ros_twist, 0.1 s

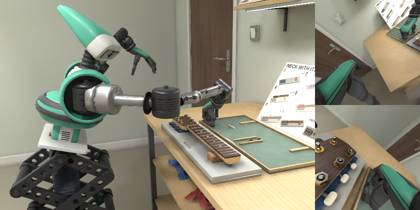R 618 -113 1, 0 0 -100, 0 100 0, 4, tips 18 32 105, 19 59 107, 7 44 73, -10 40 65, -21 39 58. L 403 230 224, 0 0 -100, -100 0 0, 96, tips 15 12 123, 21 -106 124, 4 -106 125, -13 -107 122, -28 -104 102. Base. Camera 88 -1277 432, 24 94 -25, 97 -26 -5

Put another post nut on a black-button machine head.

right_twist: {linear: {x: -0.002, y: 0.003, z: 0.005}, angular: {x: 0.00, y: 0.00, z: 0.00}}
right_gripper: {position: 0.000}
right_thumb: {thumb_x: -0.008, thumb_y: 0.016, thumb_z: 0.001}
right_index: {index_x: -0.004, index_y: -0.010, index_z: 0.000}
right_middle: {middle_x: 0.000, middle_y: 0.001, middle_z: -0.015}
right_ring: {ring_x: 0.000, ring_y: 0.000, ring_z: -0.013}
right_little: {little_x: 0.001, little_y: 0.010, little_z: -0.014}
left_twist: {linear: {x: 0.000, y: 0.000, z: 0.000}, angular: {x: 0.00, y: 0.00, z: 0.00}}
left_gripper: {position: 0.096}
left_thumb: {thumb_x: 0.000, thumb_y: 0.000, thumb_z: 0.000}
left_index: {index_x: 0.000, index_y: 0.000, index_z: 0.000}
left_middle: {middle_x: 0.000, middle_y: 0.000, middle_z: 0.000}
left_ring: {ring_x: 0.000, ring_y: 0.000, ring_z: 0.000}
left_little: {little_x: 0.000, little_y: 0.000, little_z: 0.000}
cmd_vel: {linear: {x: 0.000, y: 0.000}, angular: {z: 0.00}}
